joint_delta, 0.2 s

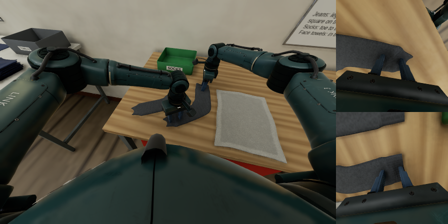R joints 85 27 -100 47 97 -76 -53, 621 -264 835, 2 5 -100, 95 -30 1, 37. L joints 90 2 -106 87 91 -73 -78, 405 -66 834, 0 0 -100, -29 96 0, 41. Torso joints 354. Base. Head -5 52. Camera 103 -6 1275, 61 -5 -79, -9 -100 0

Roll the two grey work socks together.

R499511499526496502515493 L495489500485499500496494
